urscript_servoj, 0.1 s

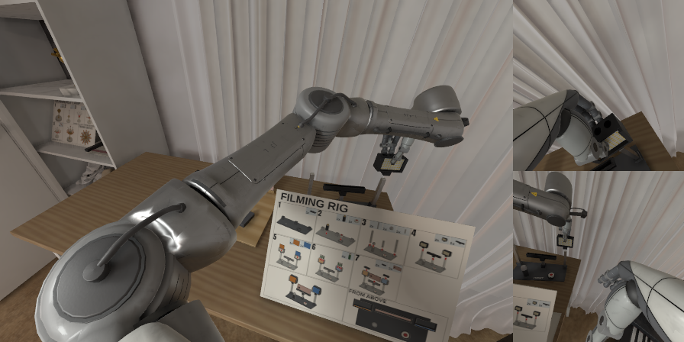R joints 70 57 -33 94 -101 83 -140, 649 -148 319, -10 28 -95, 98 21 -4, 104, tips 9 -10 133, 25 112 135, 7 113 135, -11 113 131. L joints 100 30 -97 53 77 -77 86, 880 175 248, -1 0 -100, -77 -64 1, 28, tips 15 -28 134, 26 -72 135, 6 -72 135, -12 -47 60. Torso joints 667. Base. Head 46 33. Camera 125 66 586, 58 61 -55, 72 -69 -1
servoj([1.2136, 1.0005, -0.5810, 1.6327, -1.7562, 1.4444, -2.4495]) # right
rq_move(0) # right
set_thumb([0.009, -0.010, 0.133]) # right
set_index([0.025, 0.112, 0.135]) # right
set_middle([0.007, 0.113, 0.135]) # right
set_ring([-0.011, 0.113, 0.131]) # right
servoj([1.7526, 0.5200, -1.6945, 0.9183, 1.3404, -1.3366, 1.4974]) # left
rq_move(187) # left
set_thumb([0.015, -0.028, 0.134]) # left
set_index([0.026, -0.072, 0.135]) # left
set_middle([0.006, -0.072, 0.135]) # left
set_ring([-0.012, -0.047, 0.060]) # left
set_torso([0.667])
set_base([0.000, 0.000, 0.0000])
set_head([0.8092, 0.5718])

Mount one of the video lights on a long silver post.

servoj([1.2140, 1.0006, -0.5804, 1.6350, -1.7557, 1.4446, -2.4478]) # right
servoj([1.7337, 0.5116, -1.7005, 0.9241, 1.3115, -1.3163, 1.5255]) # left
rq_move(224) # left
set_thumb([0.014, -0.049, 0.128]) # left
set_index([0.025, -0.062, 0.132]) # left
set_middle([0.006, -0.061, 0.131]) # left
